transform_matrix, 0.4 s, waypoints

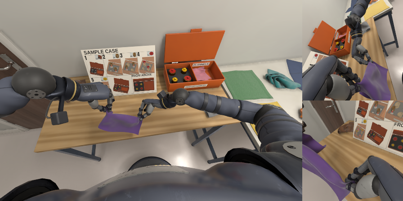R 362 10 985, -50 61 -62, 85 49 -20, 0, tips 16 39 124, 24 49 125, 6 47 124, -10 43 56, -22 42 50. L 359 127 1122, 0 0 -100, -40 92 0, 0, tips 17 -34 124, 25 -48 125, 6 -46 125, -10 -43 56, -22 -42 51. Base. Head -8 58. Camera 118 -9 1526, 52 -7 -85, -14 -99 0
right matrix: -0.187 0.848 -0.496 0.362 0.622 0.493 0.608 0.010 0.760 -0.195 -0.620 0.985; gripper: 0.000; thumb: 0.016 0.039 0.124; index: 0.024 0.049 0.125; middle: 0.006 0.047 0.124; ring: -0.010 0.043 0.056; little: -0.022 0.042 0.050
left matrix: -0.917 -0.399 -0.001 0.359 -0.399 0.917 -0.002 0.127 0.002 -0.001 -1.000 1.122; gripper: 0.000; thumb: 0.017 -0.034 0.124; index: 0.025 -0.048 0.125; middle: 0.006 -0.046 0.125; ring: -0.010 -0.043 0.056; little: -0.022 -0.042 0.051
base: 0.000 0.000 0.000
head: -0.139 1.013

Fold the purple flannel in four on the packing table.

right matrix: -0.257 0.894 -0.367 0.372 0.781 0.416 0.465 -0.030 0.569 -0.167 -0.805 0.995; thumb: 0.022 0.081 0.100; index: 0.016 0.027 0.113; middle: 0.004 0.029 0.112; ring: -0.010 0.044 0.055; little: -0.021 0.042 0.051
left matrix: -0.781 -0.624 0.005 0.370 -0.624 0.781 -0.004 0.124 -0.002 -0.007 -1.000 1.098; thumb: 0.021 -0.077 0.101; index: 0.016 -0.028 0.114; middle: 0.003 -0.027 0.112; ring: -0.010 -0.042 0.056; little: -0.021 -0.042 0.051
